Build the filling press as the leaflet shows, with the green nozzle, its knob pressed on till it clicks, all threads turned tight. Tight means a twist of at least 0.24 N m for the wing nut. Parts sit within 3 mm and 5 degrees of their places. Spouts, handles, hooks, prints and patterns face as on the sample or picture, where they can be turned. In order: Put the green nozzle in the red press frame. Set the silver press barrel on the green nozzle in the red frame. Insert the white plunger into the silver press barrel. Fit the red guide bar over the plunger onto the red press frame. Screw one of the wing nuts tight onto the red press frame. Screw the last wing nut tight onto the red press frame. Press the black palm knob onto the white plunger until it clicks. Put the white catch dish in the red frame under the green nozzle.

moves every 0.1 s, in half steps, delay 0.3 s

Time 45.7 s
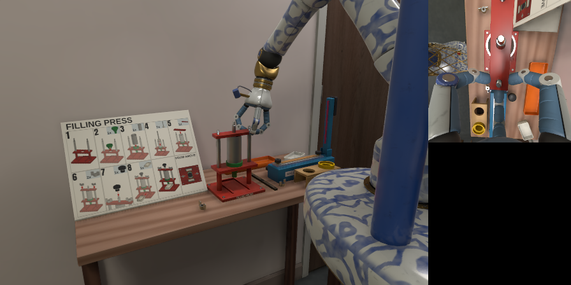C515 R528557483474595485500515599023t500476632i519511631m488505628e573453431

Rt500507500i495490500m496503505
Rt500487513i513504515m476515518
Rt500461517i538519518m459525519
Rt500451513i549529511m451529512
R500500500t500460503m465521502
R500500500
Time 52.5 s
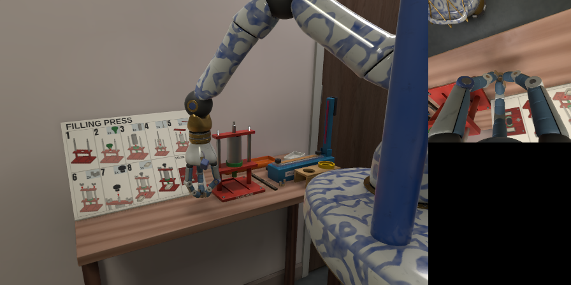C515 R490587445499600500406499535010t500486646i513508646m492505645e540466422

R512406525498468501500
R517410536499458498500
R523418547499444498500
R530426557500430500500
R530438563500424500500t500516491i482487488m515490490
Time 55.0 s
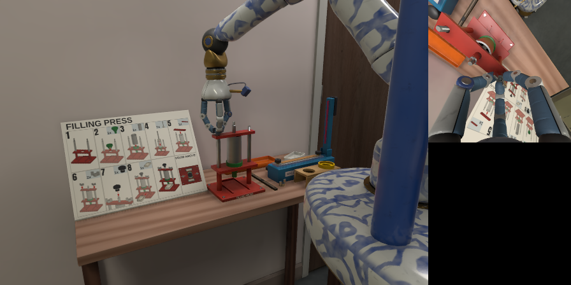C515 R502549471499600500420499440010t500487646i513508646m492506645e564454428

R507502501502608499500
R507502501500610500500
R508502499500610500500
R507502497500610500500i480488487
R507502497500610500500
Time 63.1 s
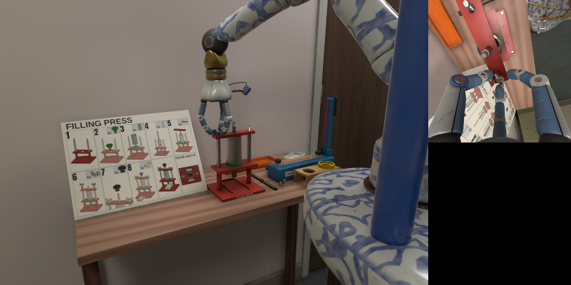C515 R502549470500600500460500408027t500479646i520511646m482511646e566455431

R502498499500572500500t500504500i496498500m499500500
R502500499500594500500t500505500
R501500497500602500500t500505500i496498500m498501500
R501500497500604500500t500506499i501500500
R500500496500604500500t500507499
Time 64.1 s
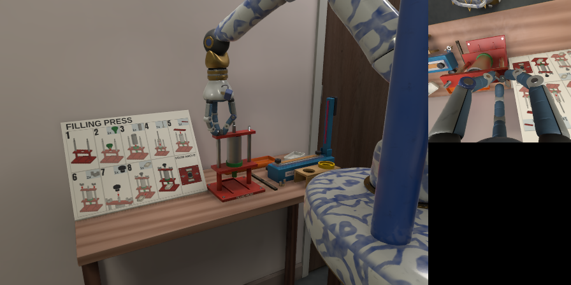C515 R503549471500600500405500532019t500486648i517509647m484509647e561453424

R482502492501582502500t500515491i481491490m515491492
R480502493501560502500t500518488i474489485m520489488
R480500493501534502500m514492491
hold
Ri475491487
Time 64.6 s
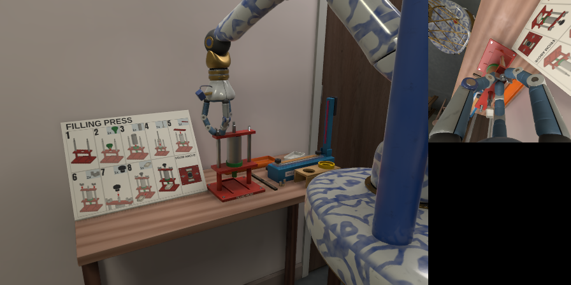C515 R504550470501600500463501593010t500490648i520507647m493504642e557453420

hold
R479498496500504500500
R479498496500516500500
R477498496501532502500
R478498498501550502500
R476498499500562500500
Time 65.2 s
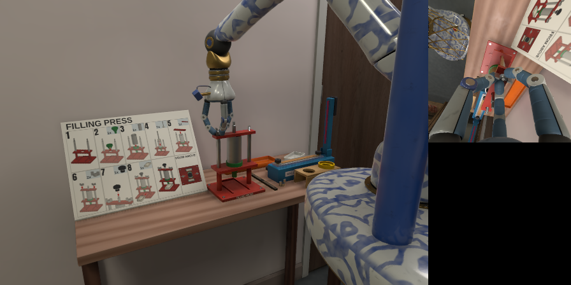C515 R504550470501600500473500596009t500490647i520506647m495502641e557452419

R474498500500556500500
R473498502501542502500m506496496
R472498505501526502500
R472498505
hold
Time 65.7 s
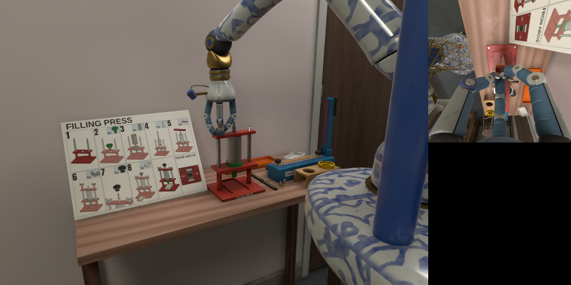C515 R505550469501600500517500599009t500490647i524503647m498502640e555452417

hold
R473498507501484502500t500509495i485496495m502498498
R474498506501464502500t500501500i499500500m500499500
R476498505500454500500t500499500i501500500m500501500
R479500502500448500500t500499500i503500500m500502500e496506506
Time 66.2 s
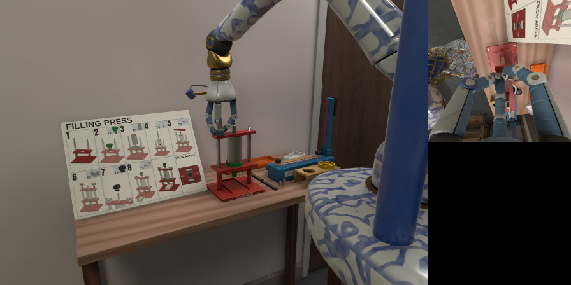C515 R505550469500600500523500597009t500490647i524503647m499502640e555452417

R483500500498456501500t500498499m500503499e497504503
R487494499499470503500t500498499i504501500m501503499
R487474501501484502500t500488499i505507500m492509502
R490448497t500484499i504510500m485514505
R501434491500506500500t500486498i500509500m486511505
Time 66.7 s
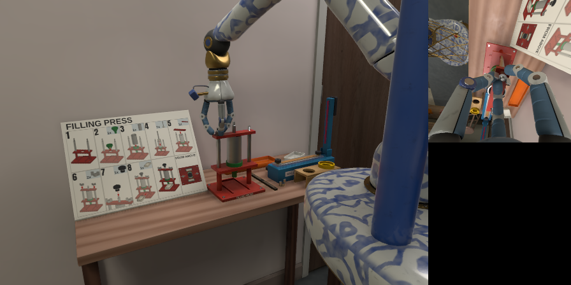C515 R504550470501600500482500598014t500487648i525504647m493500641e555453418

R522436491500514500500t500494499i497505500m491506504
R546464486498516501500t500501500i495501500
R569498478498516501500t500504501i495499500
R585522481500518500500t500504500i496499500
R596536487499518498500t500502500
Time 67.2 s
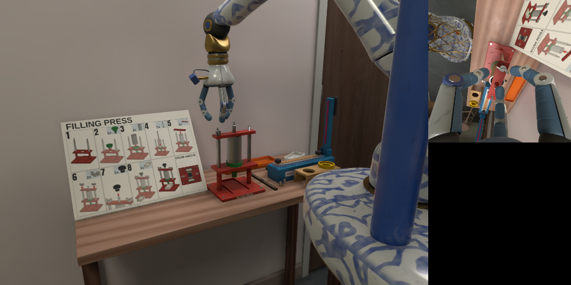C515 R506536468500600501482499598041t500470646i527514647m479513646e562447413

R599542499499518498500
R597544515500518500500
R591542532500516500500
R585544545499516498500
R572552549499518498500
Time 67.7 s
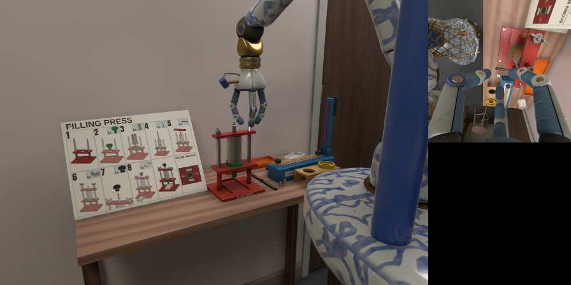C515 R531544466500600500499500600036t500474647i523513647m478513647e573441408

R557562546500518500500
R540580535502518499500
R524596523502520499500
R513600510502518499500
R506596504502514499500
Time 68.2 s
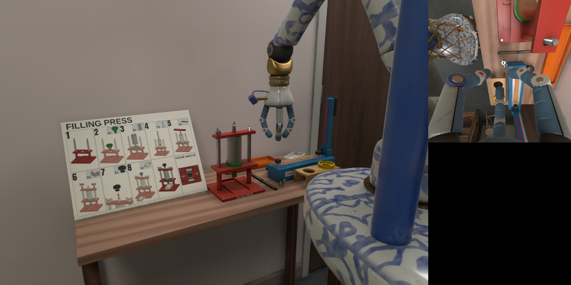C515 R551560478500600500516501599036t500474647i523513647m478513647e572447420

R502574499500510500500
R499548498
R499522498
R500506500
hold
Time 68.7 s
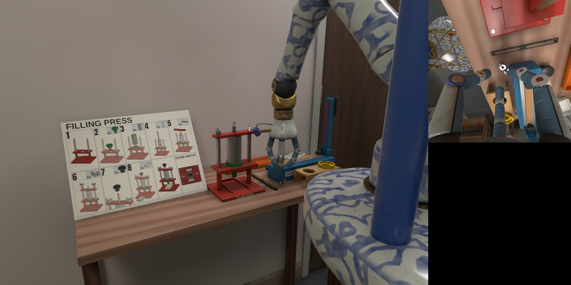C515 R554584480500600499529501596036t500474647i523513647m478513647e567457433

hold
R499504503503496497500t500503500i497498500m503498500
R498510505505494491500t500503499i496498498m504497498
R500518506505496491500t500508498i490494496m510494496
R502524504502496495500t500501499i498499499m502498499
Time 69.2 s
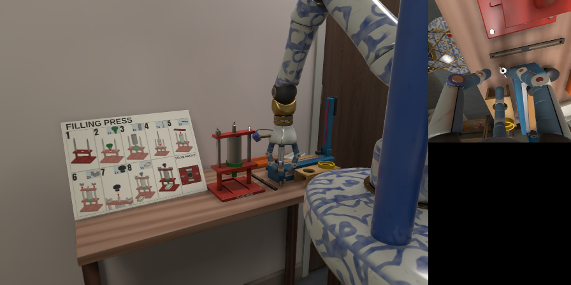C515 R554586480500600500529500596035t500474647i522513647m478513647e567457434

R503530501501498497500t500506498i492496497m507496497
R501530502t500497501i503502502m496502502
R500528500t500503499i497498499m503498499
R503526501t500497502i505502503m495503503
R503520501
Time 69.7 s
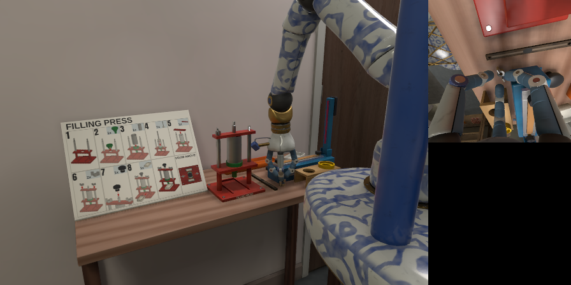C515 R554593481506600503526496597019t500481645i514509644m486508644e562461436

R500514500i504502502
R500508500
hold
hold
Rt500505500i495498500m505497500
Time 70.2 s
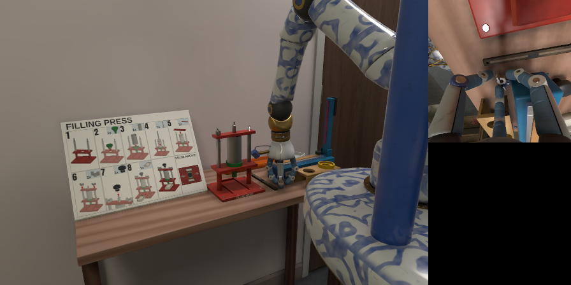C515 R554598481506600503525496597027t500478646i519510647m481511647e560466439

hold
Rt500505500i495497500m505497500
Rt500505500i495497500m505497500
Rt500505500i495497500m505497500
Rt500505500i500500499m501500499
Rt500505500
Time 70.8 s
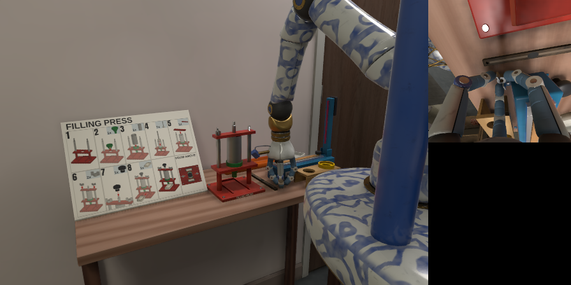C515 R554598481505600503525496597017t500483646i515508647m485508647e560466439

Rt500503498i493496497m508497496
Rt500507496i485491493m516491492
Rt500512492i478488487m523487486
Rt500514492i477489486m523488486
Ri478490487
